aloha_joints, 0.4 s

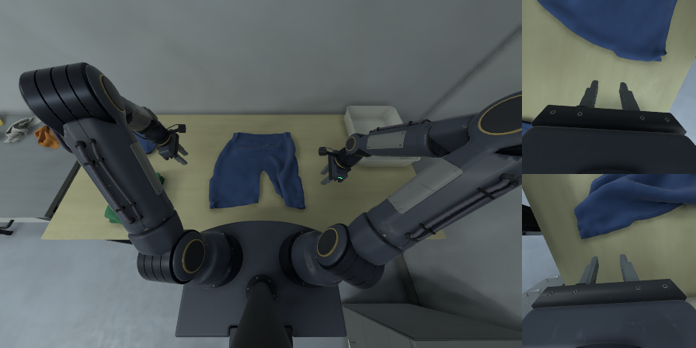R joints 25 26 9 120 -21 34 -81, 369 -266 159, 0 21 -98, 99 -16 -4, 39. L joints -3 37 -36 96 19 50 -118, 455 333 178, 0 -22 -98, -99 -16 4, 39. Torso joints 579. Base. Head 0 62. Camera 38 0 813, 47 0 -88, 0 -100 0
[-0.052, 0.654, -0.622, 1.682, 0.324, 0.869, -2.062, 0.36, 0.445, 0.457, 0.152, 2.091, -0.372, 0.587, -1.411, 0.36, 0.579, 0.000, 0.000, 0.000, -0.001, 1.080]

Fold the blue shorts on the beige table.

[-0.162, 0.648, -0.549, 1.869, 0.374, 0.700, -2.007, 0.33, 0.384, 0.489, 0.108, 2.158, -0.442, 0.490, -1.344, 0.33, 0.578, 0.000, 0.000, 0.000, -0.001, 1.080]
